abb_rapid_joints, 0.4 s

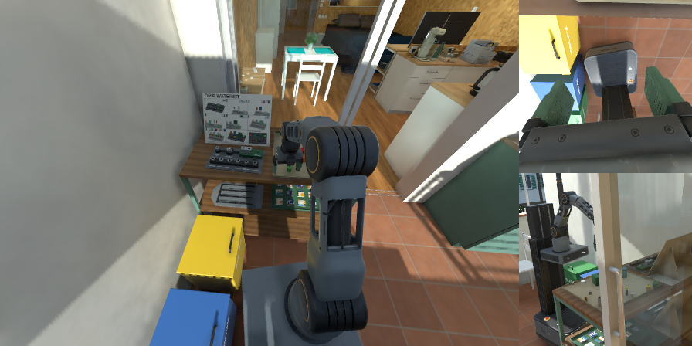R joints 3 27 95 0 57 -3, 536 -27 153, 0 0 -100, 0 -100 0, 94. Torso joints 486. Base. Head -7 47. Camera 15 157 693, 68 -8 -73, -12 -99 0
MoveAbsJ [3.3,27.5,95.2,0.0,57.2,-3.3], vmax, fine, tool0;
g_MoveTo 94.0;
Set_torso [485.7];
Set_base [0.0,0.0,0.0];
Set_head [-7.1,47.0];

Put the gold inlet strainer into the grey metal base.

MoveAbsJ [3.3,27.5,95.2,0.0,57.3,-3.3], vmax, fine, tool0;
Set_base [86.1,-1.7,-2.5];
